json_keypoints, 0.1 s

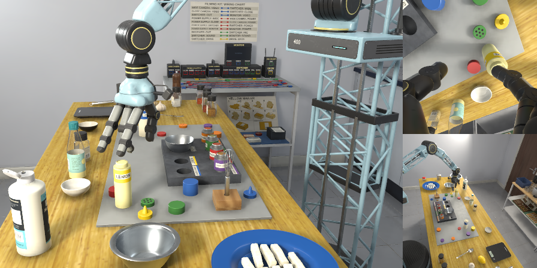R 851 104 1086, -2 0 -100, 82 57 -1, 70, tips 0 -48 175, 30 124 157, 0 46 177, -30 125 157. Base. Camera 1219 1116 1455, -46 -83 -31, -88 48 2
{"arm": {"points": [852.5, 103.8, 1206.1, 813.6, 77.8, 1086.7, 887.8, 129.5, 1085.5], "thumb": [0.0, -48.0, 174.9], "index": [30.3, 124.5, 157.1], "middle": [0.0, 45.8, 177.0], "ring": [-30.3, 124.5, 157.2]}, "base": [0.0, 0.0, 0.000]}

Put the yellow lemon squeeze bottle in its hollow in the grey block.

{"arm": {"points": [898.0, 118.5, 1194.3, 861.7, 90.8, 1074.5, 933.4, 146.2, 1074.2], "thumb": [0.0, -48.2, 174.8], "index": [30.3, 124.0, 157.6], "middle": [0.0, 45.7, 177.0], "ring": [-30.3, 124.1, 157.5]}, "base": [0.1, 0.0, 0.000]}
